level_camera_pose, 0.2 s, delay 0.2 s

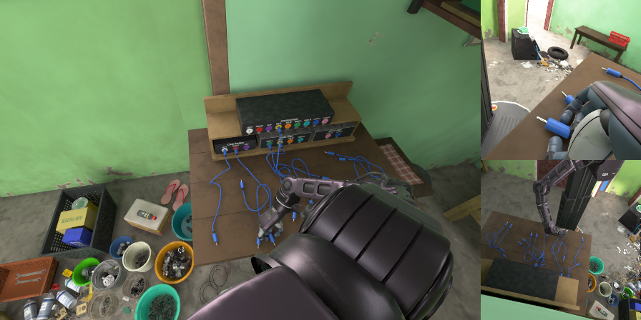R 104 747 216, 14 91 -39, -94 0 -33, 10, tips 15 23 90, 14 55 91, 6 37 63, -8 34 56, -18 33 50. Base. Head -41 54. Camera 744, 0 81 59, 100 0 0
R526687304514591461406500467010t500500500i500500500m500500500r500500500l500500500 B500500500 E500500

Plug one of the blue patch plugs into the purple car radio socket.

R526687304514591461406500467004t500504500i501495501l501500499
